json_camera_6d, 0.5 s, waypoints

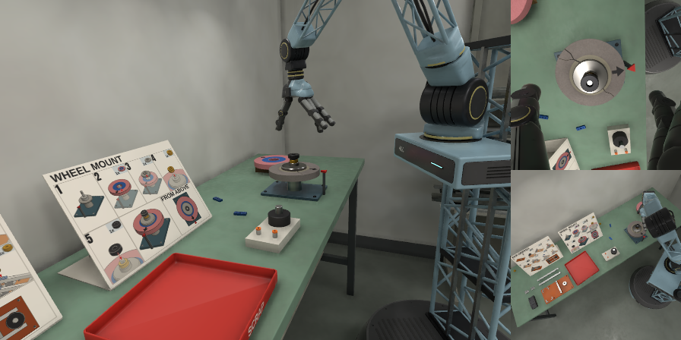R 167 -168 1211, 10 95 30, 78 12 -62, 152, tips 0 -93 176, 30 123 158, 0 90 178, -30 123 158. Camera 439, -6 -96 -27
{"arm": {"position": [0.167, -0.168, 1.211], "rotation": [0.621, -0.297, 0.725, 0.777, 0.117, -0.618], "gripper": 0.152, "thumb": [0.000, -0.093, 0.176], "index": [0.030, 0.123, 0.158], "middle": [0.000, 0.090, 0.178], "ring": [-0.030, 0.123, 0.158]}}

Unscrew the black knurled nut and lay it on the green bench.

{"arm": {"position": [0.146, -0.168, 1.186], "rotation": [0.665, -0.246, 0.705, 0.743, 0.132, -0.656], "gripper": 0.152, "thumb": [0.000, -0.092, 0.176], "index": [0.030, 0.125, 0.157], "middle": [0.000, 0.090, 0.178], "ring": [-0.030, 0.125, 0.157]}}
